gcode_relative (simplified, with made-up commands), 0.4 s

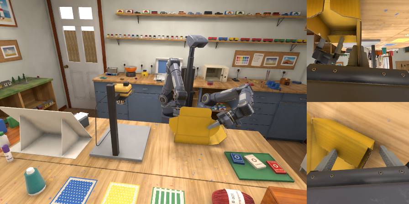R 489 -92 49, 37 0 -93, -84 -43 -33, 101. L 598 79 133, 5 -81 -59, 100 -1 10, 2. Base. Camera 1434 -185 627, -92 -9 -39, -11 99 3

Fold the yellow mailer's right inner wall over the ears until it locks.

T1 G91 G1 X9.3 Y-11.3 Z0.0 A-6.0 B-0.6 C14.3 S91.3
T2 G91 G1 X0.0 Y0.0 Z0.0 A0.0 B0.0 C0.0 S0.0
